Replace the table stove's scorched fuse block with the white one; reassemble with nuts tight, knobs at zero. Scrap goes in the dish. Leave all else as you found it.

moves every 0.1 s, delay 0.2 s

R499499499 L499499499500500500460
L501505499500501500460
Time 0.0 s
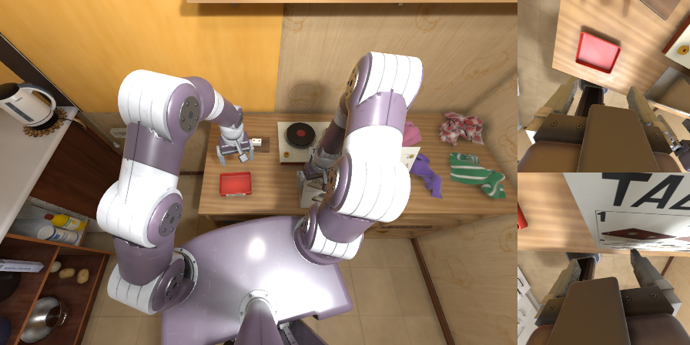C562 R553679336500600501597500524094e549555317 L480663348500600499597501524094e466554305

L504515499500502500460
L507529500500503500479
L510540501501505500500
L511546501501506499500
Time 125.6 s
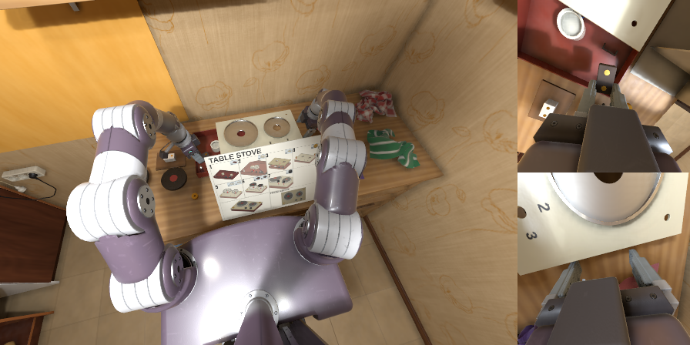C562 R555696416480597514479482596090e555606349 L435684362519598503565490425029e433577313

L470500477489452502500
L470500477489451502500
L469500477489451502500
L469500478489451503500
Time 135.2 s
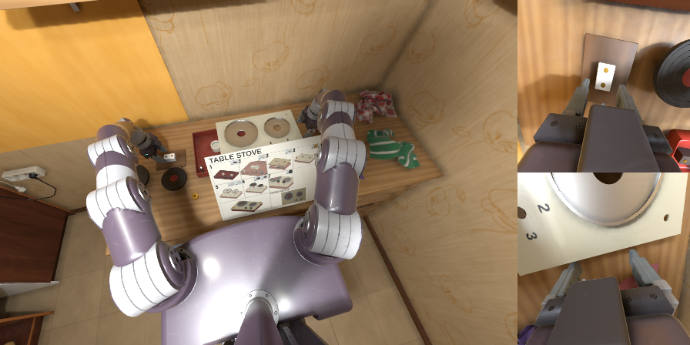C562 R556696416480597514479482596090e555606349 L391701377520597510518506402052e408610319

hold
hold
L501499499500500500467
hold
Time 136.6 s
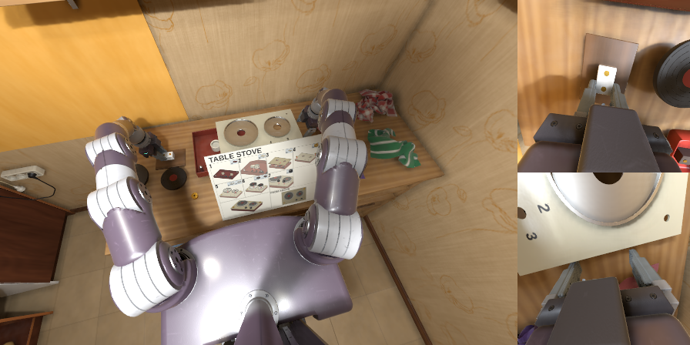C562 R556695416480597514479482596090e555605349 L390695377520597511518507402029e409602318

L533477493500499500500
L545483493
L551487492500499500500
L553491491500499499500
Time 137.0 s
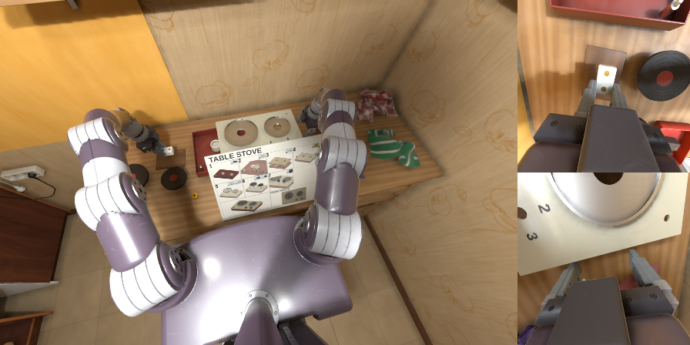C562 R556695416480597514479482596090e555605349 L400685375519598511519508402029e415586317

L555497491500498499500
L555502491
L553507492500498499500
L550510492
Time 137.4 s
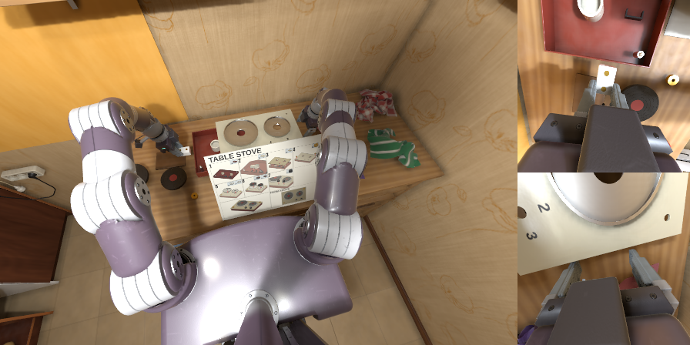C562 R555695416480597514479482596090e555605349 L422682371518598512521508403029e428577317

L543515494
L534520496
L524522499
L518520502
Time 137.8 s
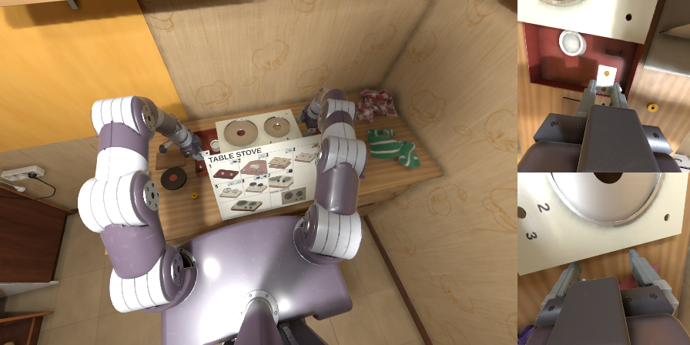C562 R555695416480597514479482596090e555605349 L441688369518598512523508403029e437578319

L516514503
L518507504501499500500
L517501503
L515499502
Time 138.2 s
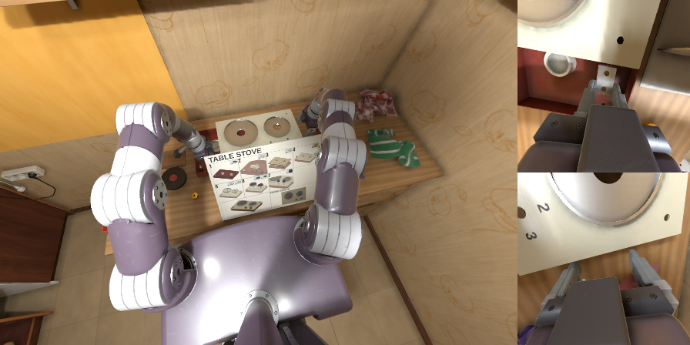C562 R555695416480597514479482596090e555605349 L449695370519598512523508403029e442584322

L510499501
L505500501
hold
hold
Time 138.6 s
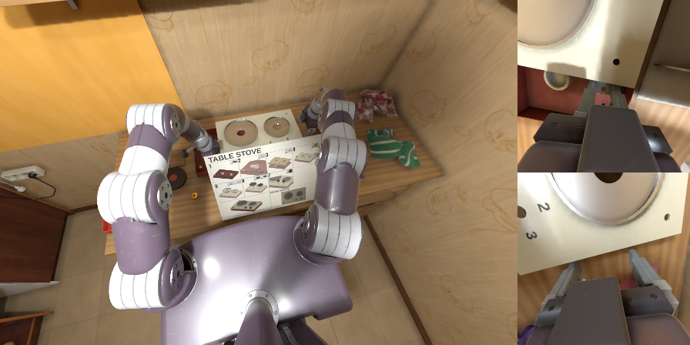C562 R555695416480597514479482596090e555605349 L455696371518598513524508403029e445584322

hold
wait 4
L498498498
hold
hold
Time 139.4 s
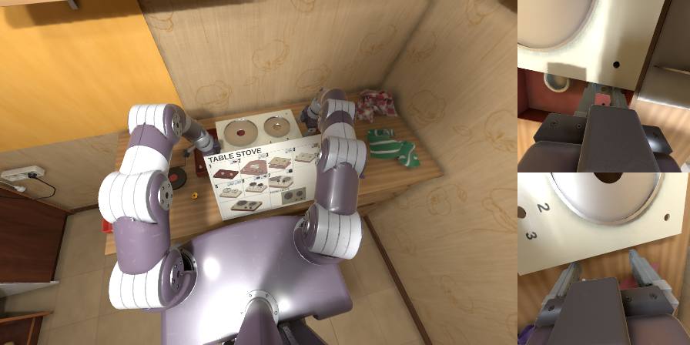C562 R555695416480597514479482596090e555605349 L455696371518597513524508403029e445584322

hold
L501500499503500498500
L502501499509500494500
L501502499512500493500
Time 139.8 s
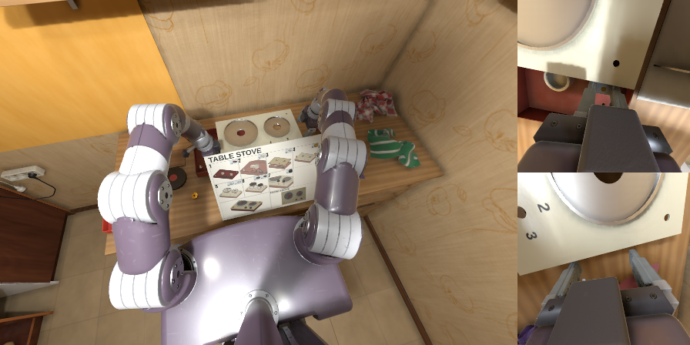C562 R555695416480597514479482596090e555605349 L455696371519597514524509403029e445584322

L498502498509500495500
L498503498
L499503499
L500504499
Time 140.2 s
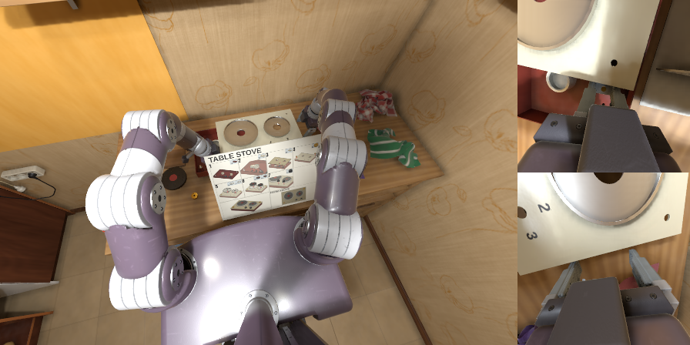C562 R555695416480597514479482596090e555605349 L455697371526593525525519405029e443586319

L500499499
hold
hold
hold
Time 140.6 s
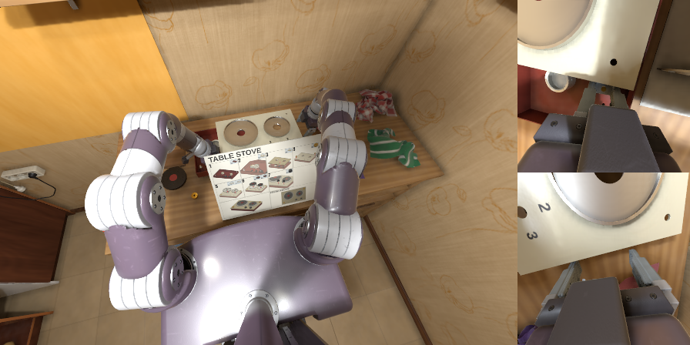C562 R555695416480597514479482596090e555605349 L455698371526593525525519405029e442586319

hold
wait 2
L498500497
L497501495
L497501496498500500500
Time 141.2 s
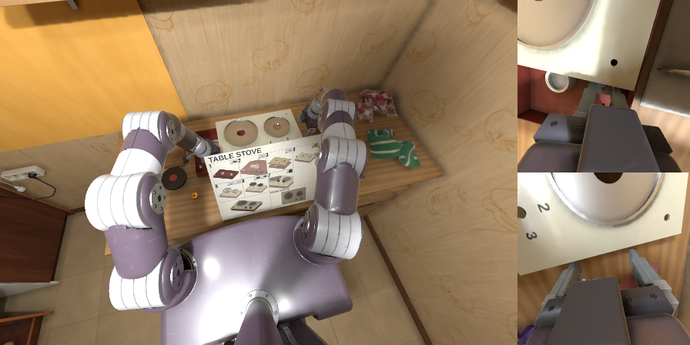C562 R555695416480597514479482596090e555605349 L455698371526593525525519405029e442586319

L498502498494500500500
L499502499491500501500
L500502499491500503500
L500503499493500504500
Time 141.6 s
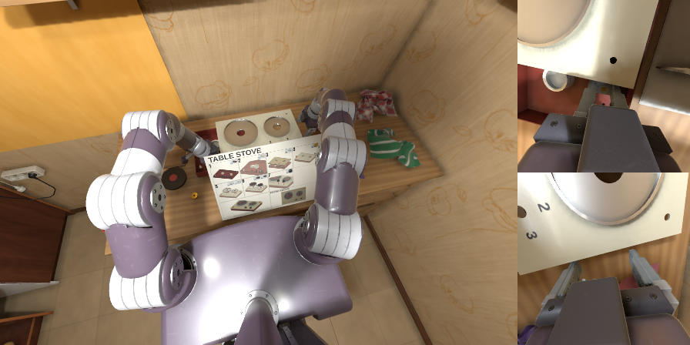C562 R555695416480597514479482596090e555605349 L454698371526594520525513404029e442586321

L500504499495500504500
L500504500497500504500
L500505500
hold
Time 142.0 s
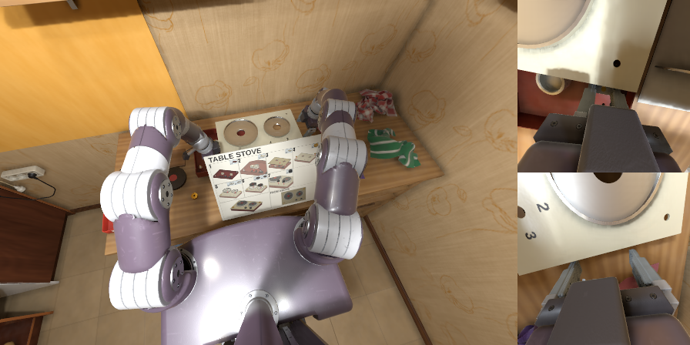C562 R555695416480597514479482596090e555605349 L455700371520597510524505403029e444588324

L500502499
hold
hold
hold
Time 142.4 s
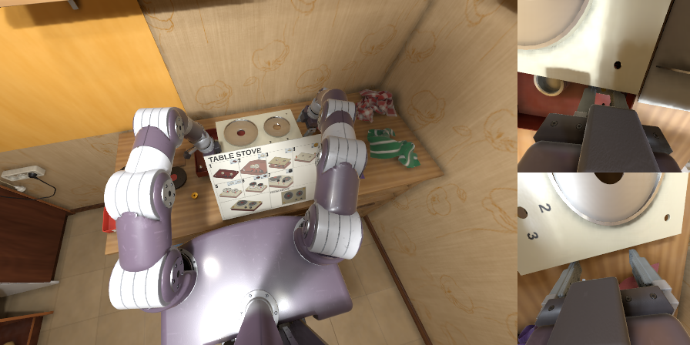C562 R555695416480597514479482596090e555605349 L455700372519598509524505403029e445589325

L499499499500500500500
hold
hold
hold
hold
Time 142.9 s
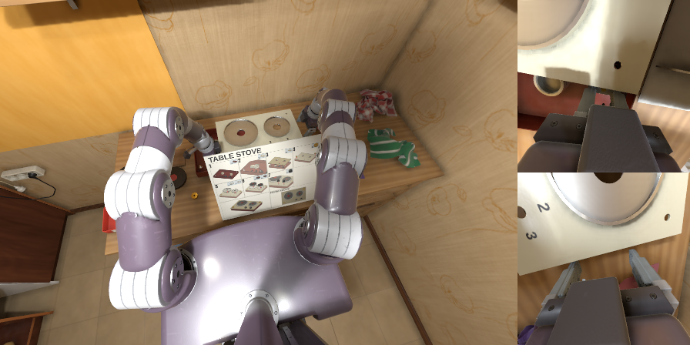C562 R555695416480597514479482596090e555605349 L455700371519598509524504403029e445588324

L499499499500500500500
hold
hold
L499499499500500500513
hold
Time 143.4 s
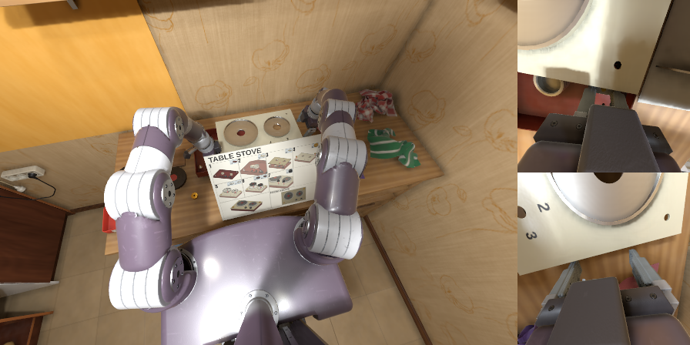C562 R555695416480597514479482596090e555605349 L455700371519598509524504403029e445589324

hold
L499497498501500500500
L497493498
L494488499
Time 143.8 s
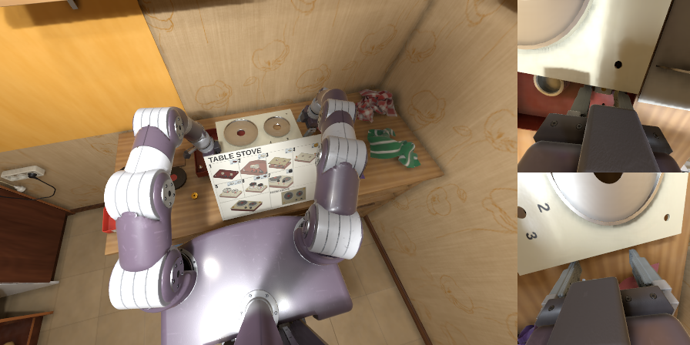C562 R555695416480597514479482596090e555605349 L455700371519598508524504403042e445588324

L491485502500500500540
L490487510499500500540
L490493520498500499540
L491498527497500499518
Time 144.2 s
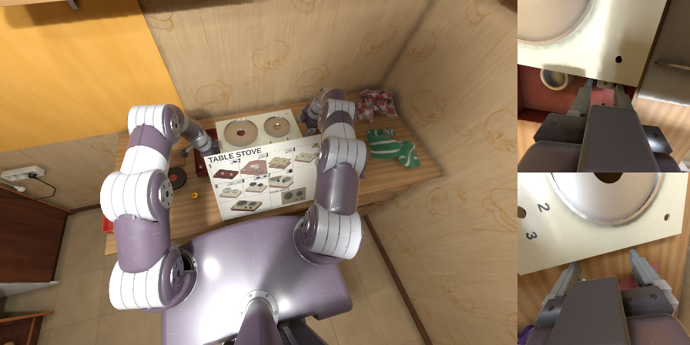C562 R555695416480597514479482596090e555605349 L452696372519598509524504403057e443585324

L492500529497500499500
L493499525497500499500
L494499518
L496499510500500500500
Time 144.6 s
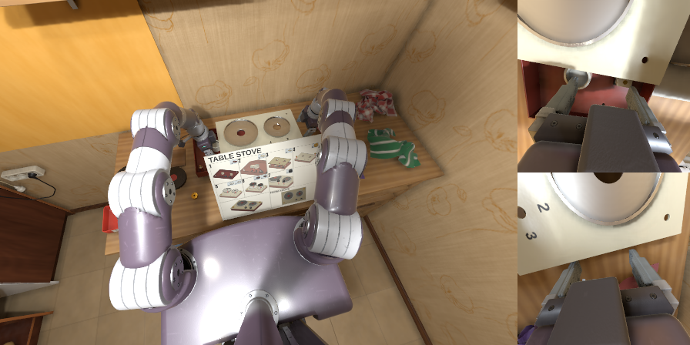C562 R555695416480597514479482596090e555605349 L449695383521598504524499403090e441596327

hold
hold
hold
L499499499500500500500
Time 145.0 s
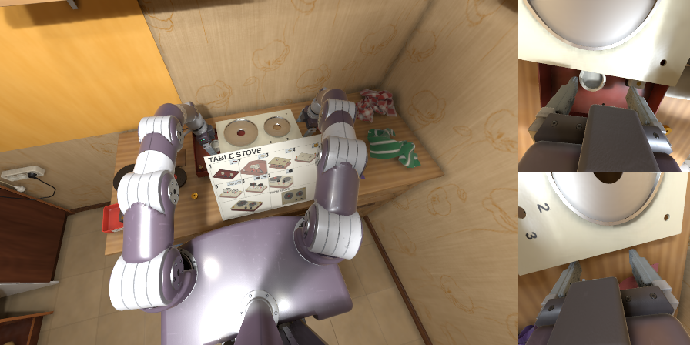C562 R555695416480597514479482596090e555605349 L448695387521598503524498403090e440599328

hold
hold
L500499498
R497498497499500500500 L503499499
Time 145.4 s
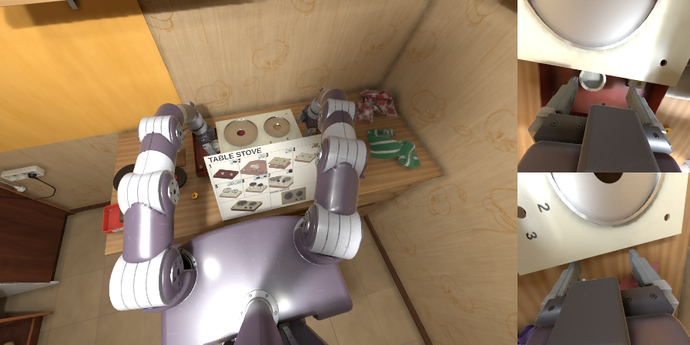C562 R555695416480597514479482596090e555605349 L447695388521598503524498403090e440600328

R494497497498500499500 L507500500
R493498497498500499500 L510500500
R494498497 L511500500
L508500500
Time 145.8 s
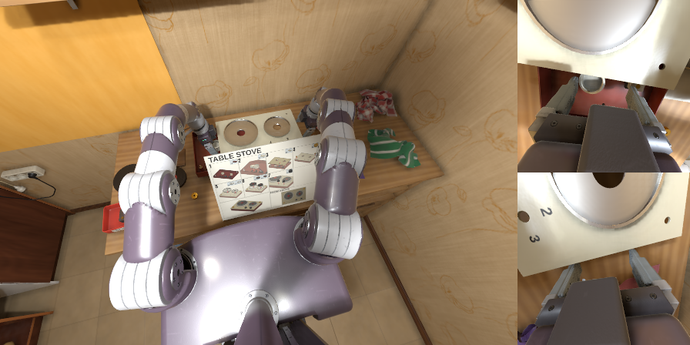C562 R554695416481597512479484596090e554605349 L450695388521598503524498403090e442600329

L505499499
L504499499500500499500
R497499498
hold
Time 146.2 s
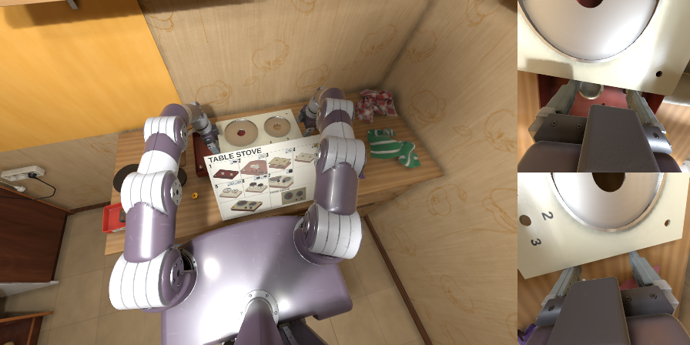C562 R554695416482598512479484597090e554604349 L452695388520598503524498403090e443600329

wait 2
R496499498
R495498497 L504497500
R494495497501500501500 L504495500
R491492497 L502491499502500499500
R487489496502499502500 L498488497
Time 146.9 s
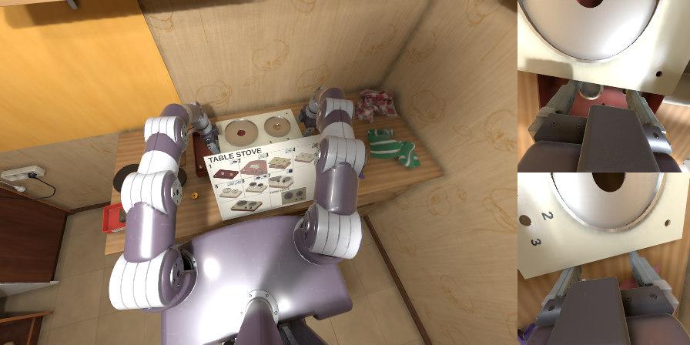C562 R554695415482598512479484597090e553604348 L452695388520598503524498403090e443600328

R479490491 L490488495502500499500
R473492489501500501500 L484491493
R468495488 L479495491501500499500
R466497488 L477496490
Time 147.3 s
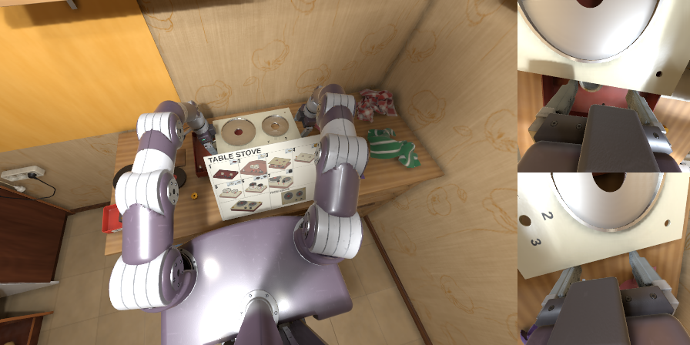C562 R548692413482597514479482596090e550597347 L446692386519598504524500403090e440595327

R465497487 L476497489
R465497486 L476496490
R465497486 L475497489
R466497486 L476496490
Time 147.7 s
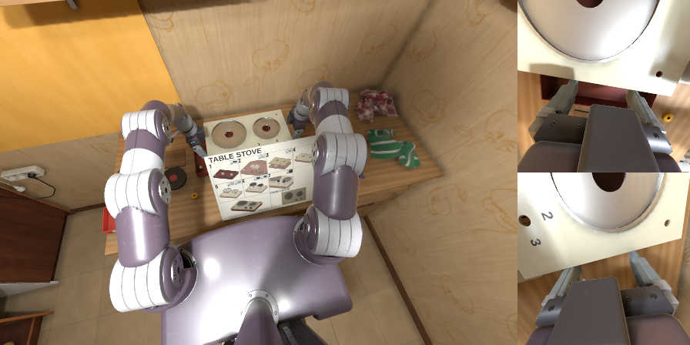C562 R537691409482597514479482596090e544592346 L435692382519598505524500403090e434592325

R469498487 L479498491
R472499489 L482499492
R478500491 L487500494
R483501493 L493501496
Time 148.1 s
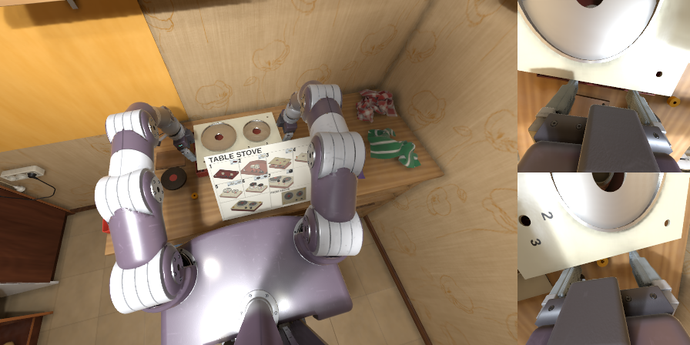C562 R526692405482597515479482596090e538590345 L425692378519598504524500403090e428591323

R488501495 L498501497
R491500496 L501500498
hold
hold
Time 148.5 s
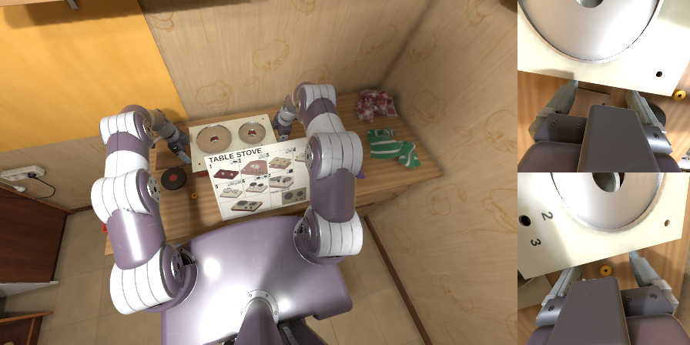C562 R522693404482597514479482596090e536590344 L421693377519598504524500403090e425592323

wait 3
R496499497
R496500497 L505498500
R496501497 L506500500
R496502498 L506502500
R495503498 L505503501
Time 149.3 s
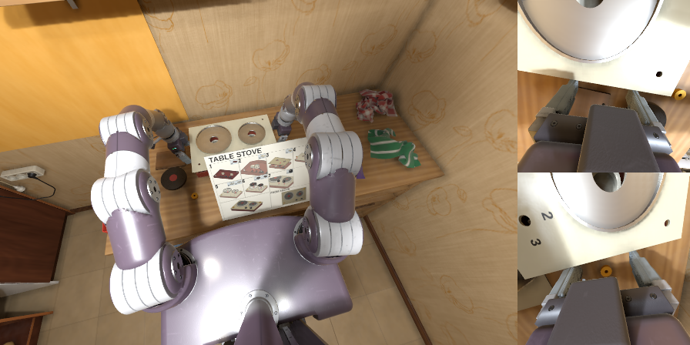C562 R522694404481597514479482596090e536590344 L421694376519598504524500403090e425593323

R495503498 L505502501
R495502497 L504500500
L505499500
R495498496 L505499499
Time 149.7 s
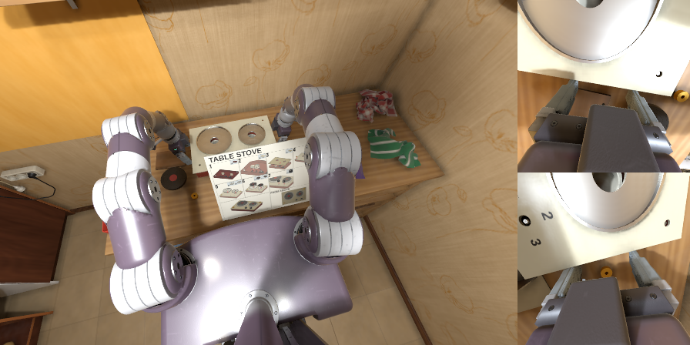C562 R522696404482597514479482596090e536592345 L421696377519598504524500403090e425594323

R496498496 L506498499
hold
R497499498 L506498501
R496500498 L506499501
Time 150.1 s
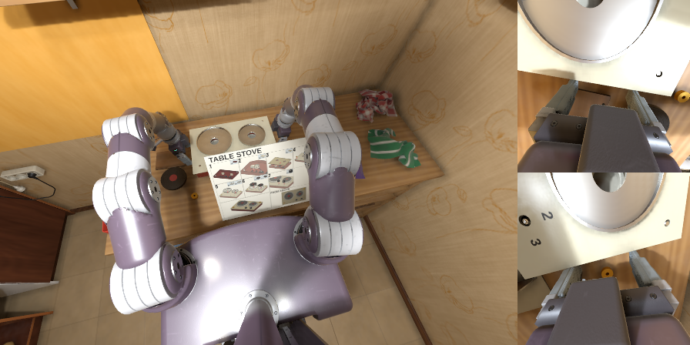C562 R522696404482597514479482596090e536592345 L421696376519598504524500403090e425594323

R496500498 L505500501
R495502498 L505502501
R495504497 L504503501
R495503497 L504502500
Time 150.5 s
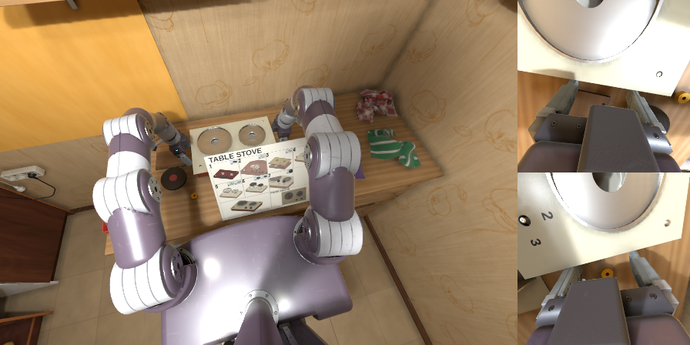C562 R523697404481597514479482596090e536593345 L421697376519598504524500403090e425595323

R495501498 L505501500
L505500500
hold
R495500497
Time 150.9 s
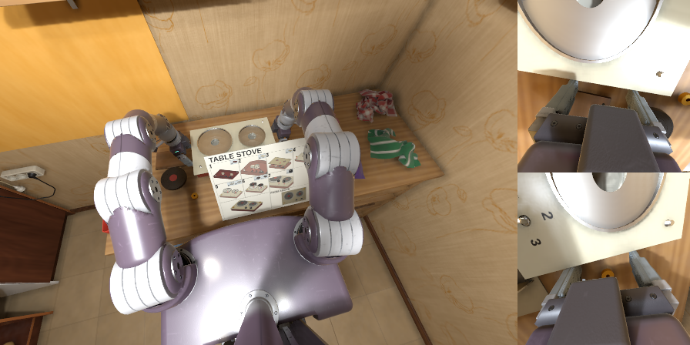C562 R522699404481597515479481596090e536594346 L421699377519598505524500403091e425596324

hold
R496500497
R497500498 L503499500
R500500498 L501499499
R504497499 L497496498500499499500
R508493500499502501500 L493493496499496499500
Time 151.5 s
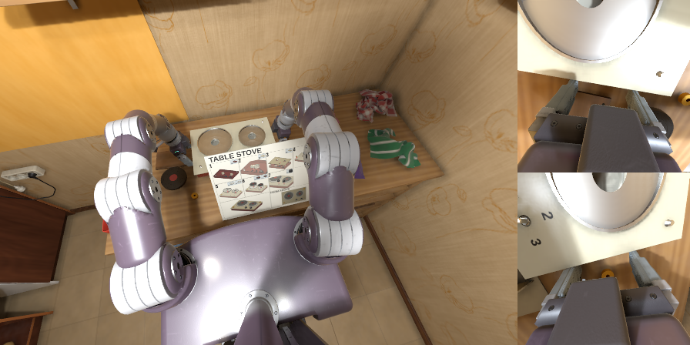C562 R522699405481597514479482596090e536595346 L421699377520598505524500403091e425597324

R509487502499510501500 L494488492498488500500
R508484501498519501500 L497485489496479500500
R507483501497530502500 L501485485493467500500
R507484501496540503460 L504488481491458499460
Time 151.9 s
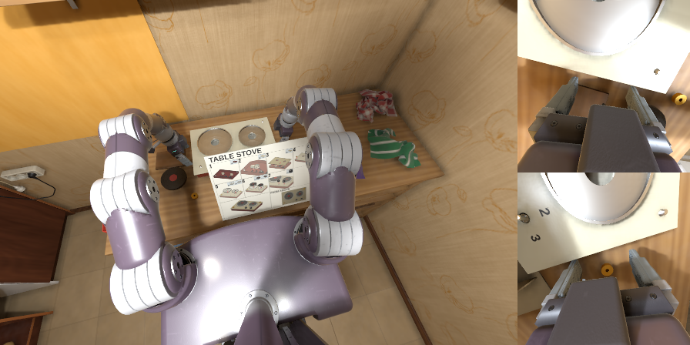C562 R526695405482597515493483598090e538591345 L419695374519598506540497408090e424591322

R507486502496545504460 L506490480491454499460
R506487503497546504472 L505491480491453499475
R507493502497546505500 L505491480491452500500
R508498502498546506500 L505490480491452500500
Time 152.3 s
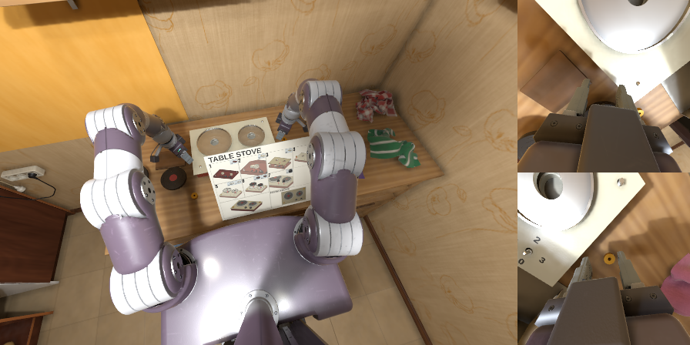C562 R529689406487597520552489585044e538585344 L421690367517599505587488452048e425582319

R509504502499544506500 L506490480492452500500
R509509501499539505500 L506490480493452500500
R507511500500529504500 L505490480493452500500
R504511500500518503500 L505492480493452500500
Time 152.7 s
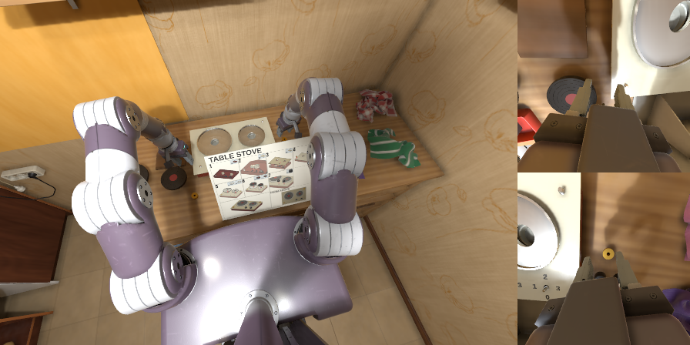C562 R532691407493597524592498538044e538585344 L423687359513599504597487521044e428574316

R502508499500509502500 L505495480494452500500
R501504499 L505499480494452500500
R500502498 L505503480495451500500
L506506480495451501500
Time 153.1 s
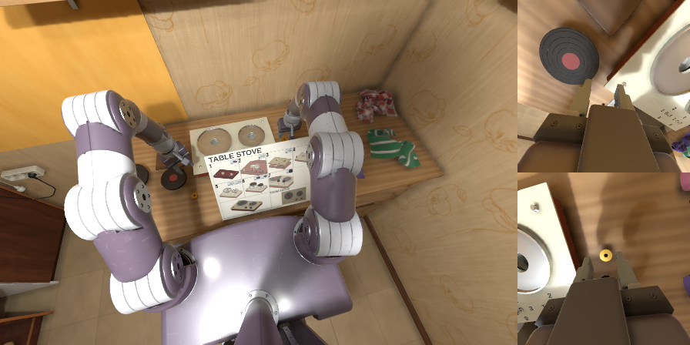C562 R533694408494597525598501521044e538588345 L425685351509600503561492579044e430569313

L506507480496452501500
L505507480496452501500
L505507479497451501500
L505507480497451501500
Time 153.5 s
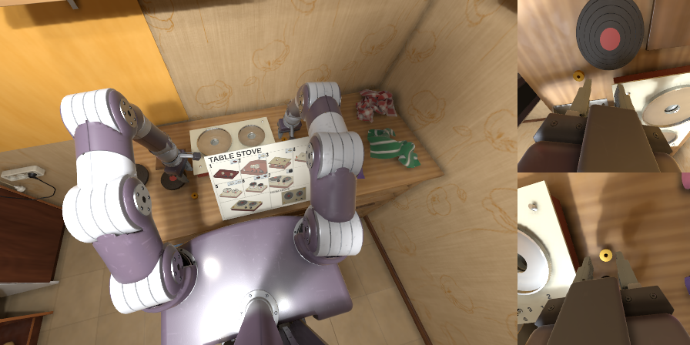C562 R533695408494597525598501522044e538588345 L427688342506600502494499600044e431568312

L506507480498451501500
L506508480498452501500
L505509480498454501500
L504509482498458501500
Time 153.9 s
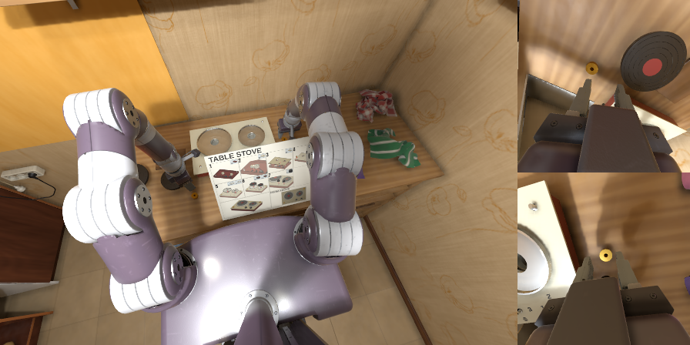C562 R533695408494596525598501522044e538588345 L430691334503600501431501572044e433568313

L503510487499468501500
L503511491500480501500
L501509495500491501500
L500506497
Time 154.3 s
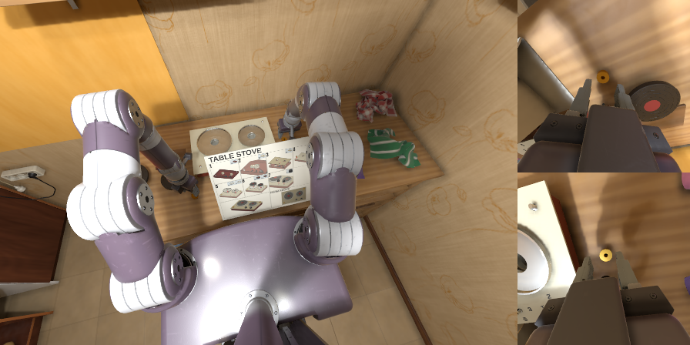C562 R533695408494596525598501522044e538588345 L431696329501600500405501533044e434570314

L500502499
hold
hold
hold
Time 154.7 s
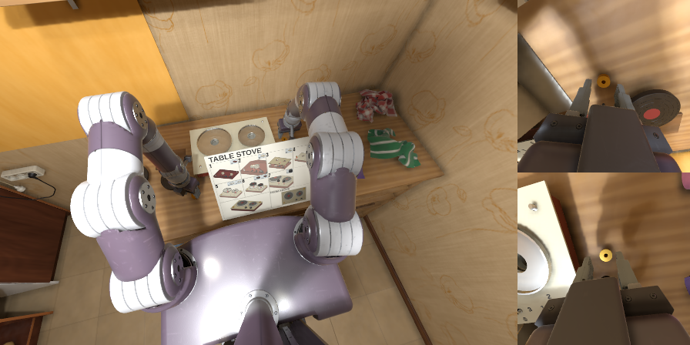C562 R533695408494596525598501522044e538588345 L431697329500600500405500531044e434572315

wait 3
R501499500
hold
R500499499
hold
hold
R500505499 L500505500
R501512499 L500512500
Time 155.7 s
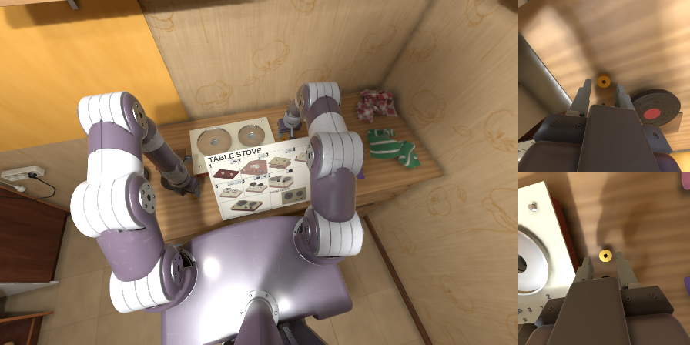C562 R533695408494596525598501522044e538588345 L431697329500600500405500531044e434572315

R501518499 L500518500
R501520499 L500520501
R501515498 L500516500
R500508498 L500509499
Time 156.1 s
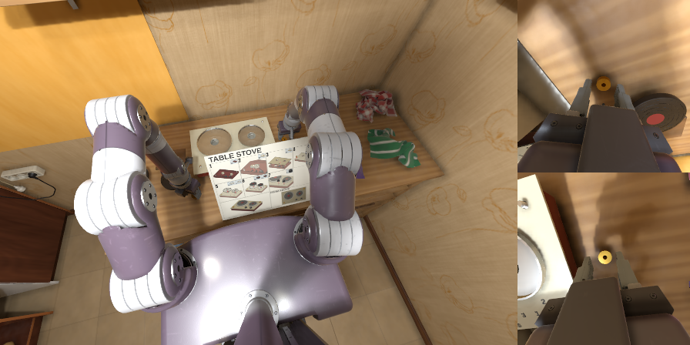C562 R534701408494597525598501522044e538594347 L431703329500600500405500530044e433578318

R500502498
R500500499
hold
R500499499500500500472 L500500499500499500472
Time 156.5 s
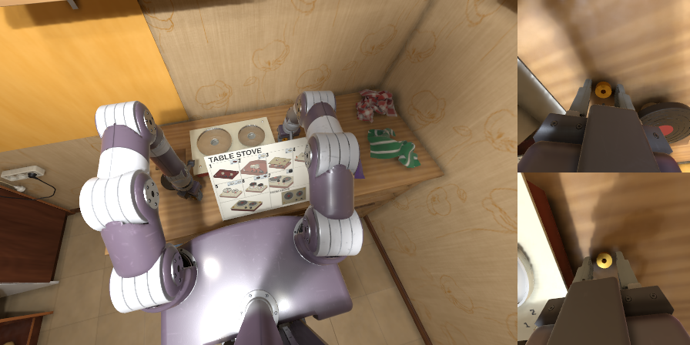C562 R534704407494597525598501522044e538596347 L431707329500600500405500531044e433581319

hold
hold
hold
hold
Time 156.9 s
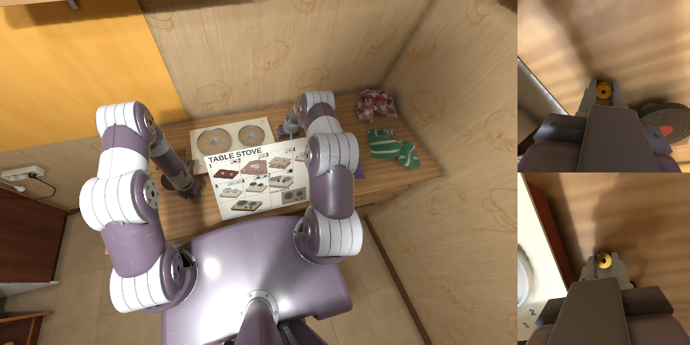C562 R534704408494597525598501522026e538596347 L431707329500600500405500530027e433581319

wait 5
R500494499 L501494499
R500488499 L501487499
R500478499 L500476499
R499471499 L499468500
R498466501 L500465504
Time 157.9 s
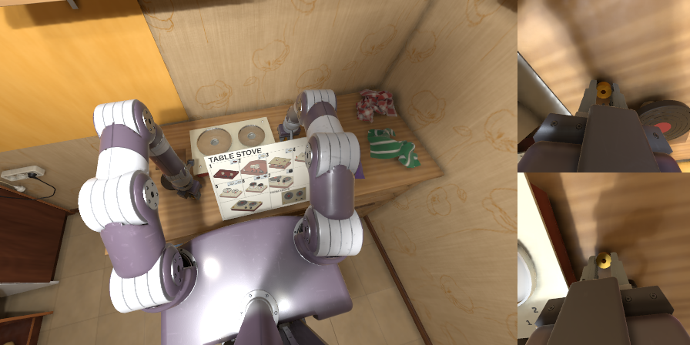C562 R534701407494597525598501522026e538592346 L432703329500600500405500530027e434576317

R495466503 L502465511
R487470509 L504470525
R478476516 L506476538
R468482524 L507484547
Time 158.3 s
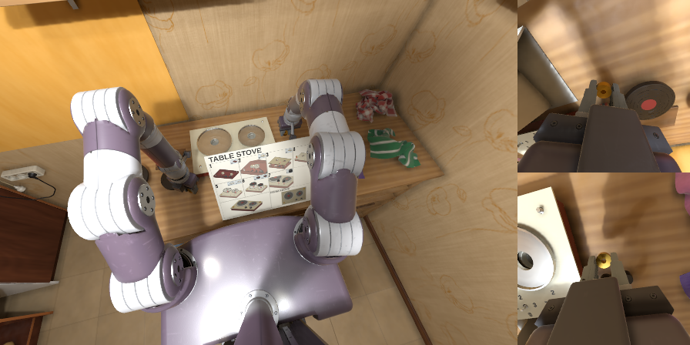C562 R532688409494596526598501522026e537583344 L432689333500600500405500530027e436565313

R462487528 L508490550
R460492529 L507496543
R461495527 L506500532
R468499522 L503502518
